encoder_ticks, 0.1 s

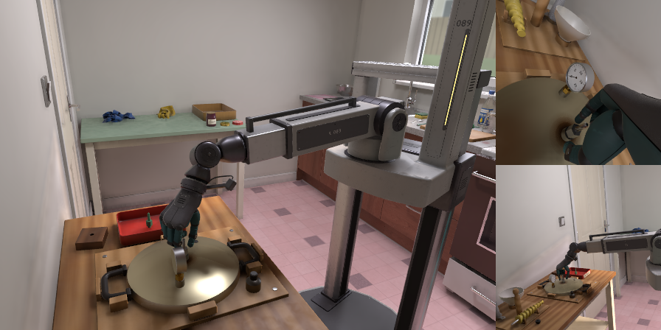R joints 15 84 95 24 -55 -44, 699 -101 932, -1 -1 -100, 94 34 -1, 15, tips 15 24 122, 15 71 123, 6 36 87, -9 31 79, -18 32 70. Torso joints 694. Base. Camera 1066 520 1413, -63 -69 -35, -75 67 3
2222,3002,95,2322,1421,1548,15,15,24,122,15,71,123,6,36,87,-9,31,79,-18,32,70,694,0,0,2048

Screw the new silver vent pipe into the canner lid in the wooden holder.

2254,3006,137,2447,1254,1235,15,15,24,121,15,72,123,6,36,87,-9,31,78,-18,33,70,694,0,0,2048
